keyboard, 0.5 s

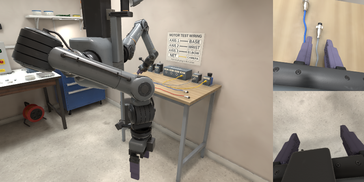R 14 456 465, 0 100 0, -37 0 -93, 94. L 30 448 1713, -43 71 56, 79 0 62, 30. Base. Camera 497, 0 36 93, 100 0 0

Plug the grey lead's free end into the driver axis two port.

L> a24 f17 w30
